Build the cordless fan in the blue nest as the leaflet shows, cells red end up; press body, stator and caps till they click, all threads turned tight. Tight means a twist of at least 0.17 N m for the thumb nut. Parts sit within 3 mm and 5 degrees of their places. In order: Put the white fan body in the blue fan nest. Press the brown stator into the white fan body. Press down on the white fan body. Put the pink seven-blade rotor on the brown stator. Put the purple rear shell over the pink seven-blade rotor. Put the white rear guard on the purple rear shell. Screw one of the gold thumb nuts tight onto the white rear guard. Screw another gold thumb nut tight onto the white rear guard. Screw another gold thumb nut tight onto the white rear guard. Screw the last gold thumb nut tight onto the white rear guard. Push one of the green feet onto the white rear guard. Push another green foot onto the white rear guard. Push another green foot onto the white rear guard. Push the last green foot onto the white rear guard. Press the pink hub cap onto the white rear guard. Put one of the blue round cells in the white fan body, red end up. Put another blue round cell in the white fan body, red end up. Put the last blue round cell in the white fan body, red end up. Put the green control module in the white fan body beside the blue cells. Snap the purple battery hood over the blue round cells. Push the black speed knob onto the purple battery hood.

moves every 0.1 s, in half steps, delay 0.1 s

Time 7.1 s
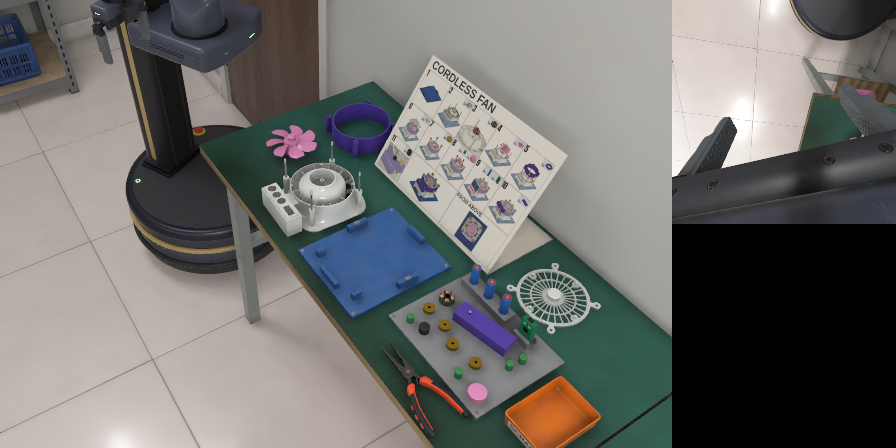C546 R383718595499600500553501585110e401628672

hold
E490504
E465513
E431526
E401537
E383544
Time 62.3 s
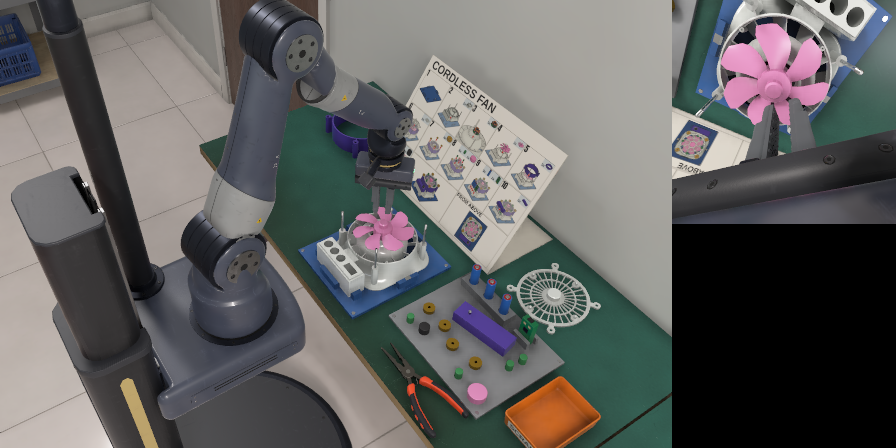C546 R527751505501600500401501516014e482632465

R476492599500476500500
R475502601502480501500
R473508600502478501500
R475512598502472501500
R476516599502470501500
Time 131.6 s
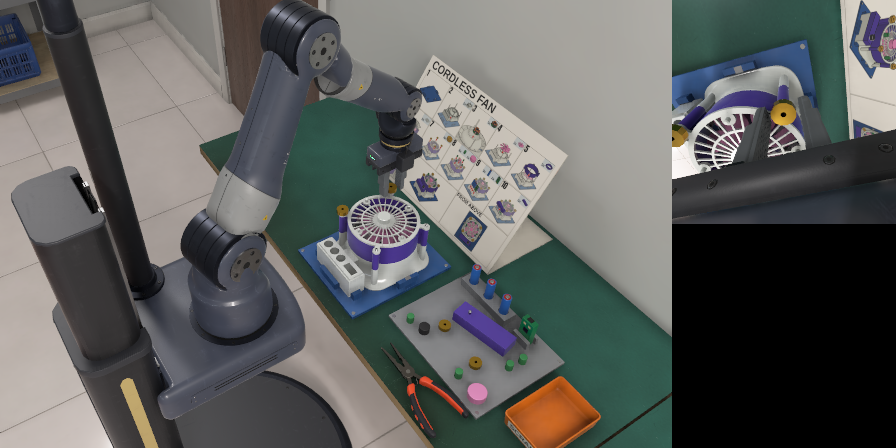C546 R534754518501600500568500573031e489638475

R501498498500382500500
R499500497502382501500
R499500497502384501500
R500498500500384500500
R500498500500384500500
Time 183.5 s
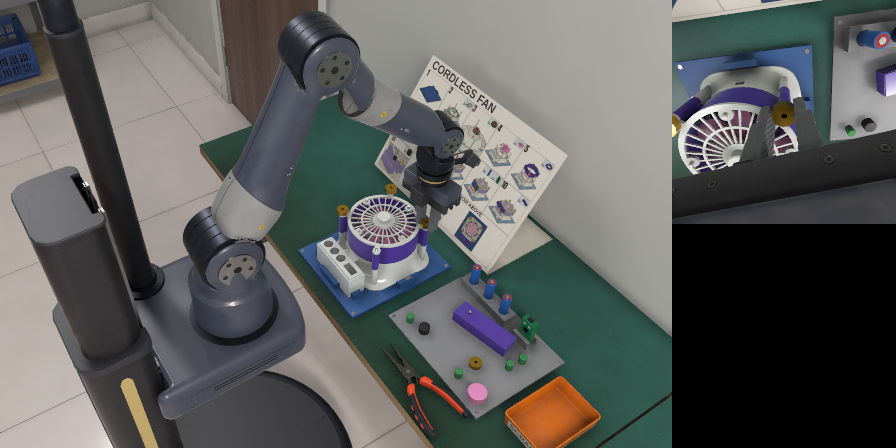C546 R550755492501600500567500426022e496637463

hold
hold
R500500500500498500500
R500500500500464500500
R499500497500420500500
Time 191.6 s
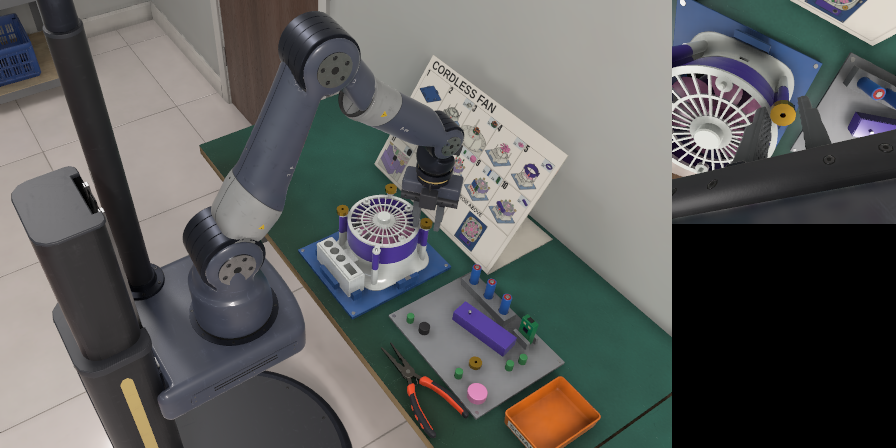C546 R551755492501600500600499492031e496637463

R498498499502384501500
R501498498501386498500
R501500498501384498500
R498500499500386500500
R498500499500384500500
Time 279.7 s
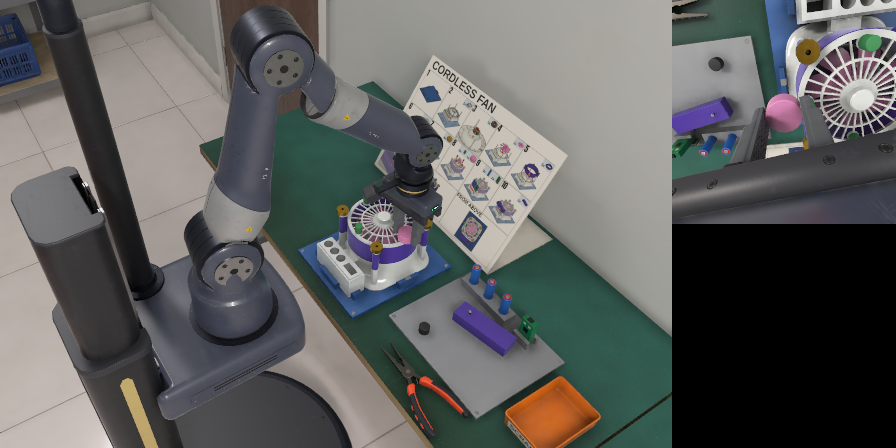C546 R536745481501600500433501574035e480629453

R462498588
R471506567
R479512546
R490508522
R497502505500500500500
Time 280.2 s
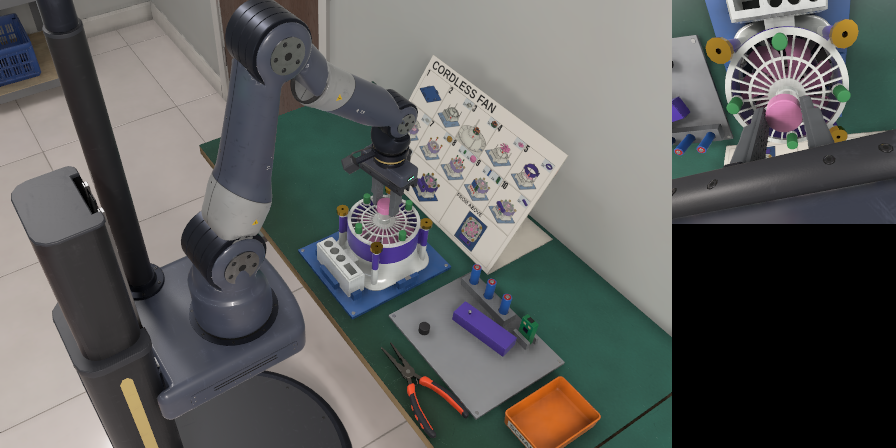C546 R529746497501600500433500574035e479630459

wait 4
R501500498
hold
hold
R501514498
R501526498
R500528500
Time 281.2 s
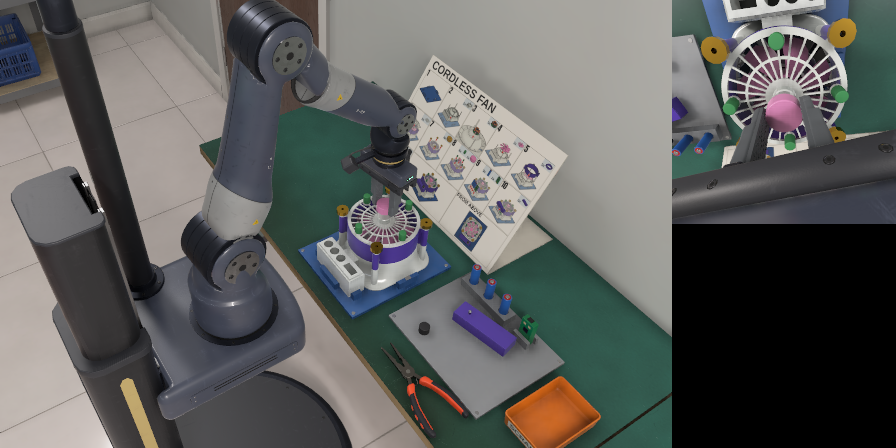C546 R529749497501600500433500574035e481631461

R498522499
R499518497
R499518497
R501518498
R501518498
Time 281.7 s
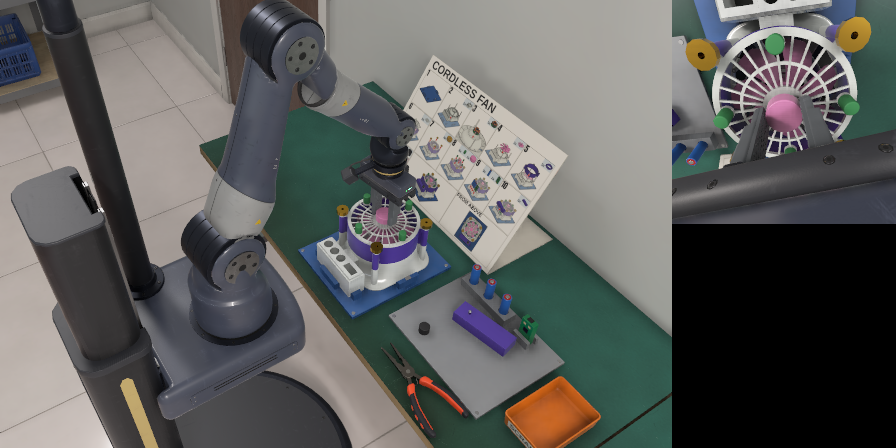C546 R529754497501600500433500574035e484632463

hold
R501516498
hold
hold
R501504498
R501496498
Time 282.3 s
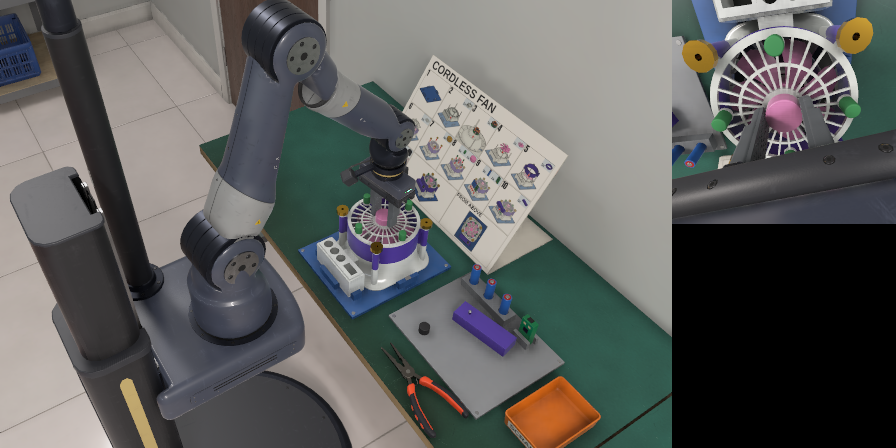C546 R529755497501600500433500574035e484632463

R501494498
hold
hold
R501496498500500500510
R501498498500500500507
R498500499
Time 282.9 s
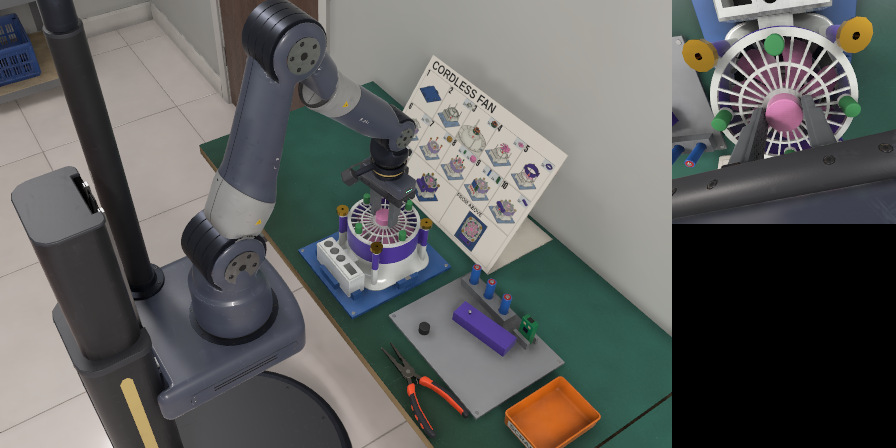C546 R529754497501600501433500574042e484632463

hold
hold
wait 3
R501486498
R502472497500500500486
R513460492500496500500
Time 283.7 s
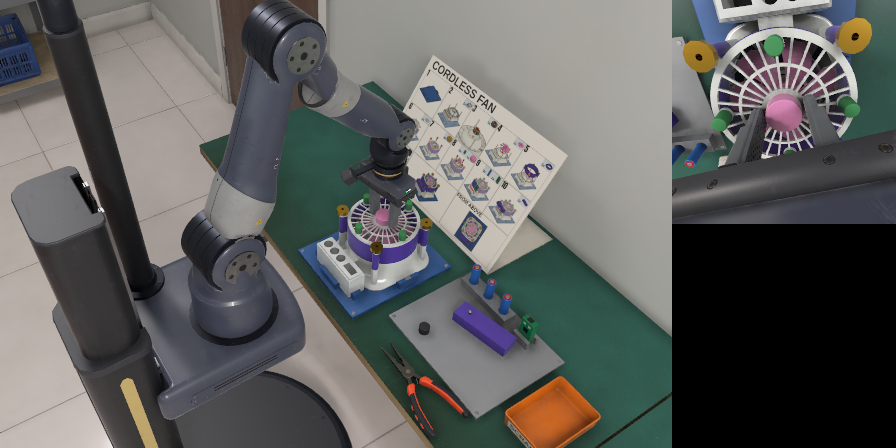C546 R529753497501600500433500574042e483631462

R531458485500490500500
R562472471500476500500
R588492457500460500500
R598502452500454500500
R598506452500454500500
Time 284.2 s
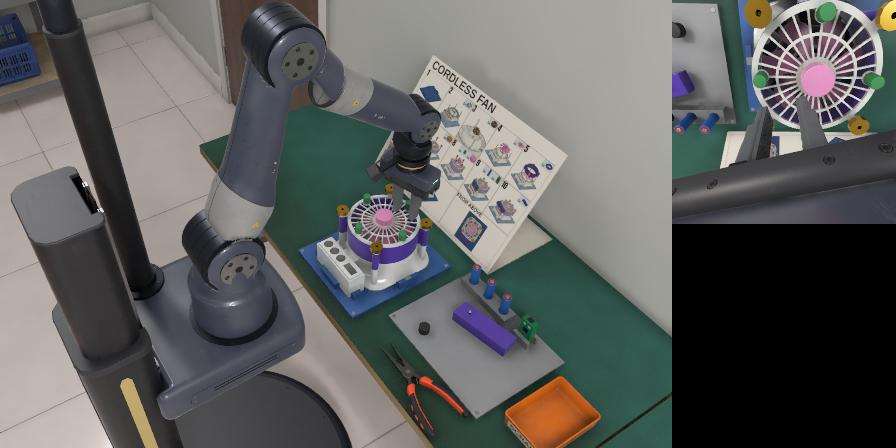C546 R544746489500600501418500557028e489633458

R595516452499458497500
R592530454499460497500
R584544459500460500500
R573556464500462500500
R553552473499476497500
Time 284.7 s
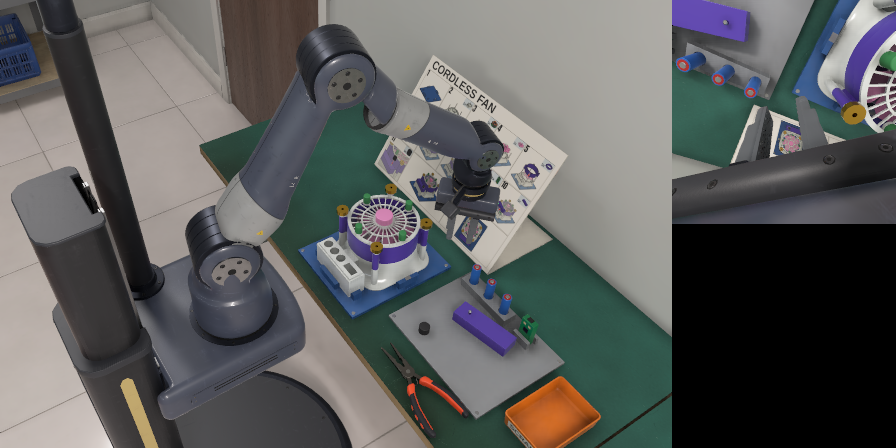C546 R569754477499600501402499521028e508643457

R533542483499490497500
R514520493
R502506497
hold
hold
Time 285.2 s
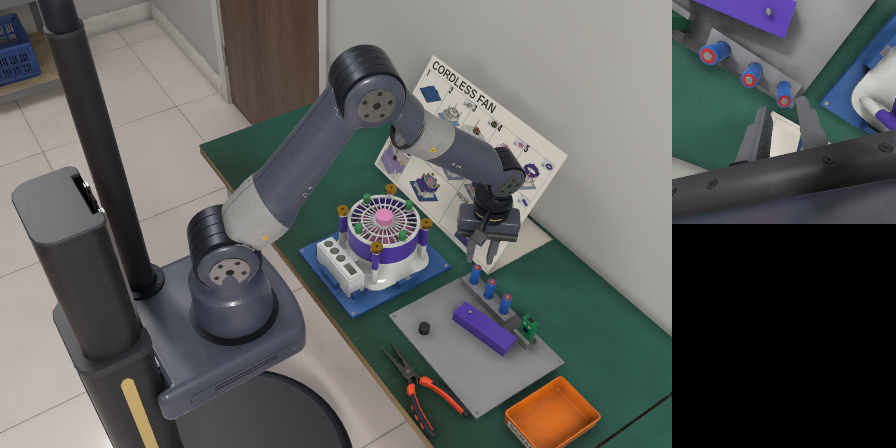C546 R576761474500600500401500513028e513647457

hold
hold
R497498501
hold
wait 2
R498518499
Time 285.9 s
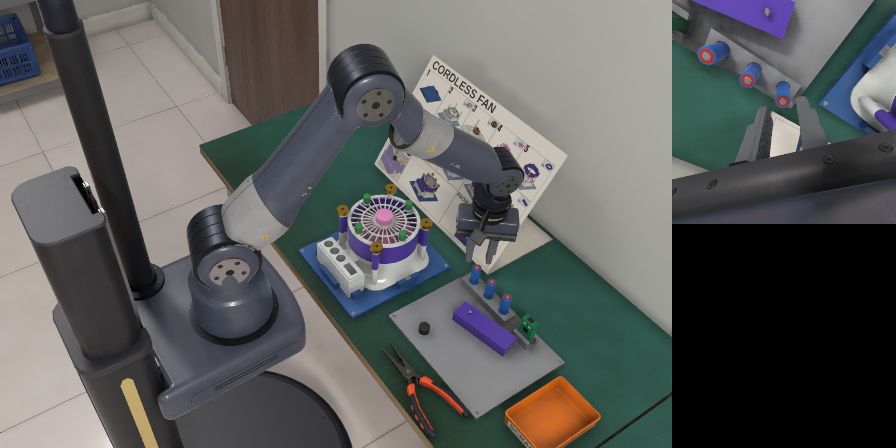C546 R575761474501600500401501513028e513647457

R499536497
R501540498
R500532500
R498518499
hold
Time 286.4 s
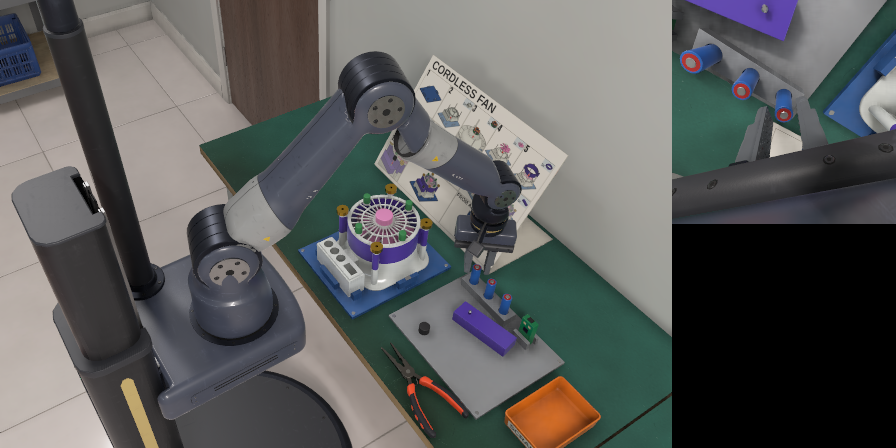C546 R575770474500600500401500513028e517651458

hold
R500498500500500500472
hold
hold
hold
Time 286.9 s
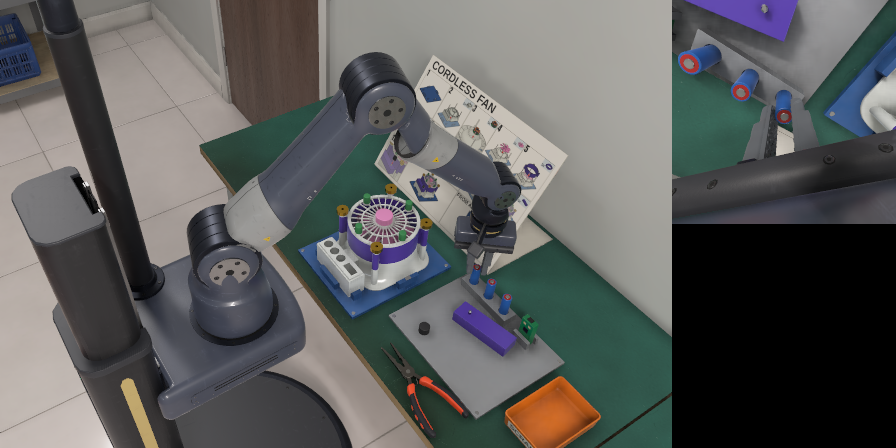C546 R576769474500600500401500513016e517651458

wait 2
R498476499
R494452498
R476434496500496500500
R451432494500490500500
R429434492500482500500
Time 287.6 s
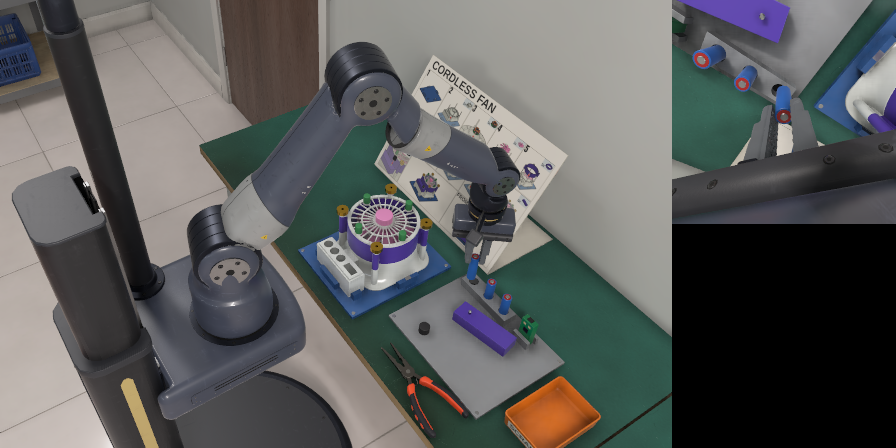C546 R570757473501600500400501510016e508643456

R413440491500476500500
R406444494500476500500
R406444498500476500500
R407444504499476502500
R405446510501474503500
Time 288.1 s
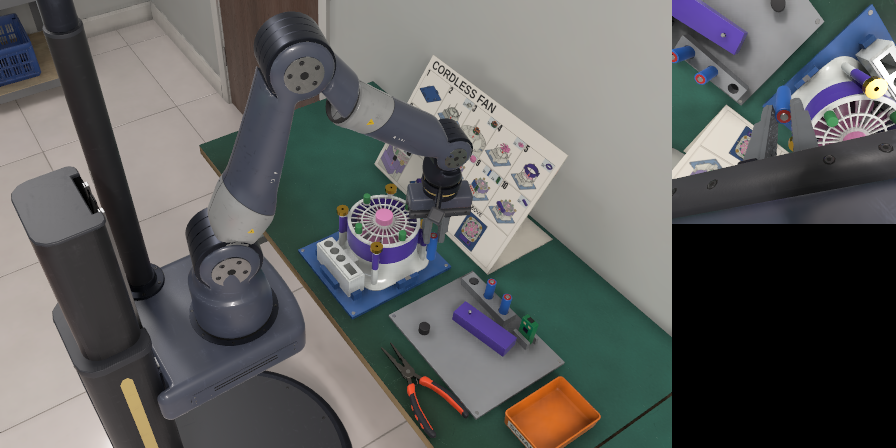C546 R546741473501600500401501487016e483630451

R403456518501474503500
R400466526500474500500
R400478533500474500500
R400490540501472503500
R407504544501472503500
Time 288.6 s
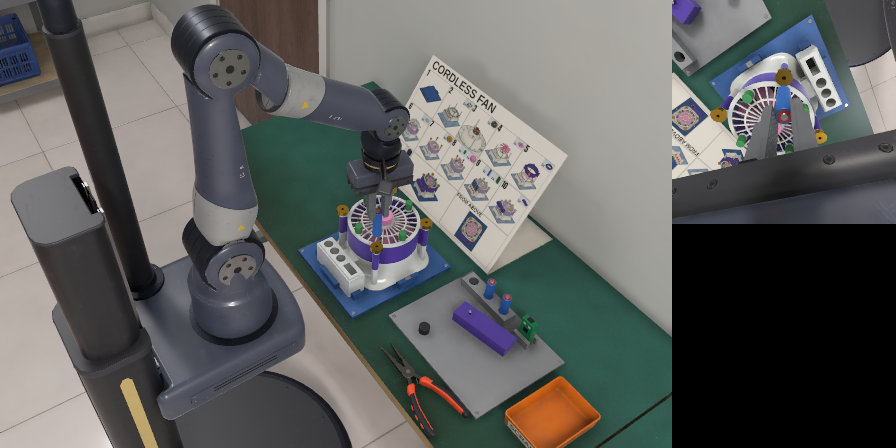C546 R519734480501600500407501463016e460625444

R414520549502474501500
R431546544502480501500
R447568537501484503500
R466564526501490503500
R480550516
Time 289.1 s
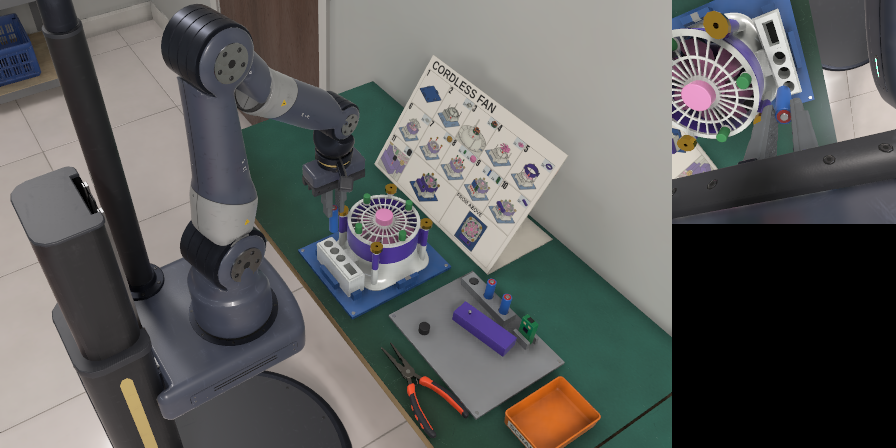C546 R502746491500600500415500447016e462626449

R491526506
R497508501500500500500
hold
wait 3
R501500498
R503500499
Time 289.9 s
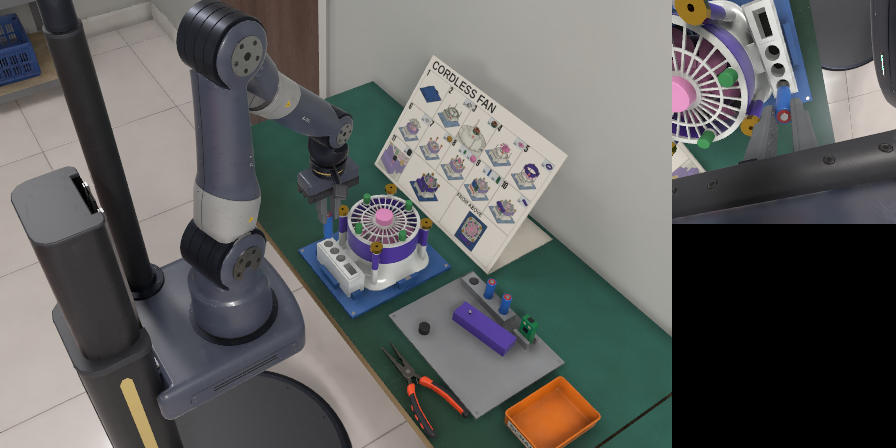C546 R500750492500600500415500447016e464626451

hold
hold
hold
R500516500
R499532502
R499532502
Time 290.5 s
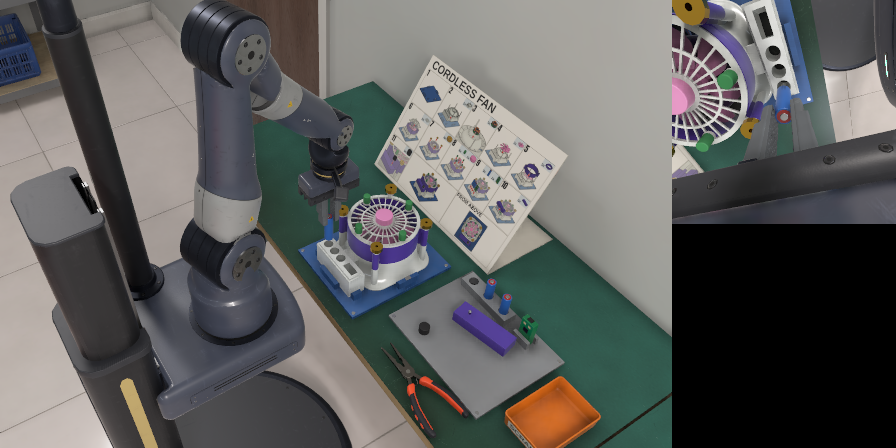C546 R501753492500600500415500447016e467627455

R500524500500500500500
R501522498
R501526498
R501534498
R500542500
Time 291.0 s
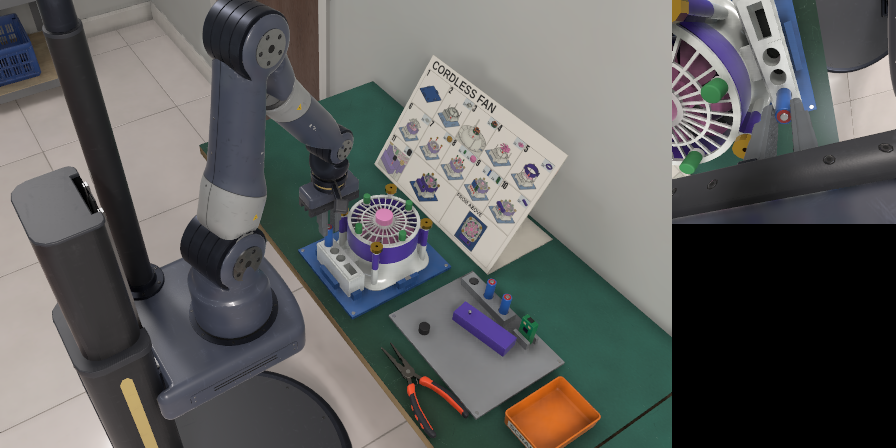C546 R501761492500600500415500447016e473629461

R500542500
R499536497
R499520497
hold
hold
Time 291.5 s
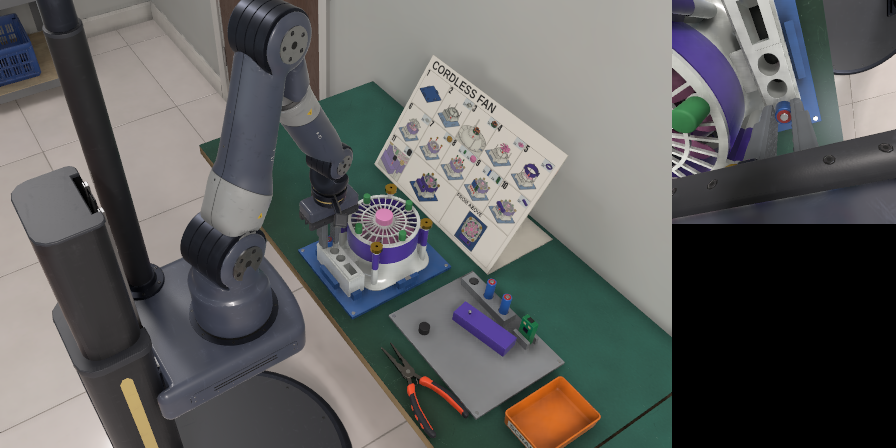C546 R501768492500600500415500447016e479632468

R500502500500500500510
R501500498500500500505
hold
hold
hold
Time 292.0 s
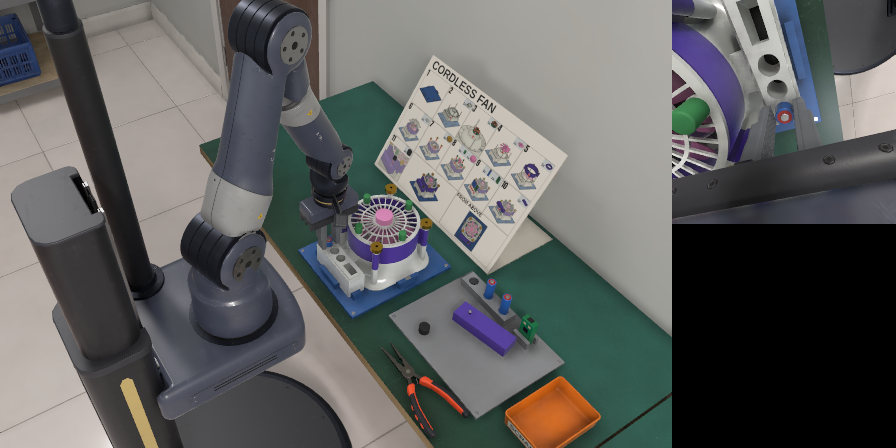C546 R501768492500600500415500447021e479632468

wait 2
R500486500
R500470500
R498450499
R501434498500500500507
R509418497
R524416492
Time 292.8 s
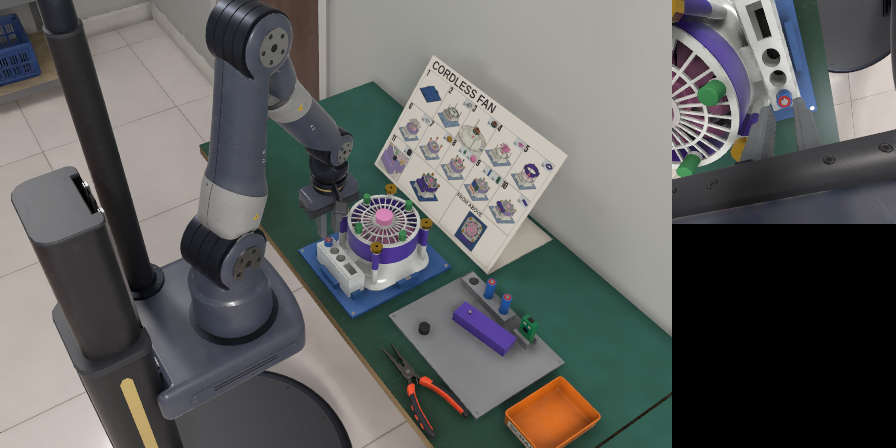C546 R501756492500600500415500447027e468627455

R555444481
R586478470500500500500
R601498465
R602500464
R602502464
